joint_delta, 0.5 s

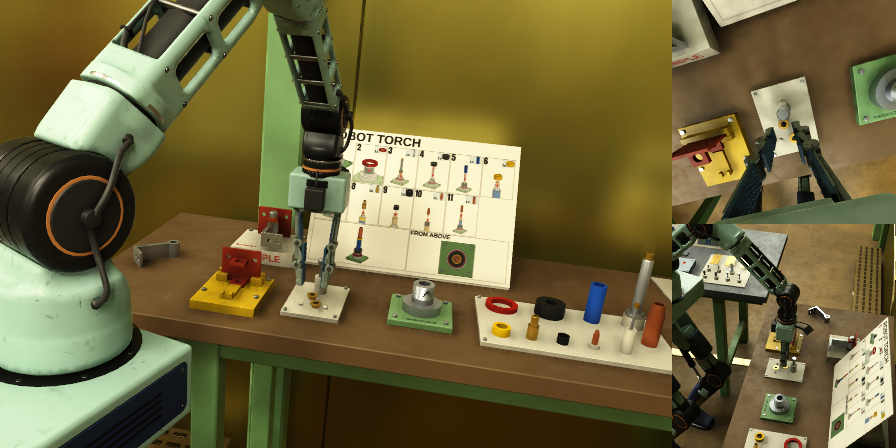R joints 14 40 17 95 -15 47 -6, 557 -20 58, 0 0 -100, 26 -97 0, 30. Torso joints 324. Camera -369 -448 472, 88 37 -30, 41 -91 9

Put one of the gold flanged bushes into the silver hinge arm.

R497509497502497489503500
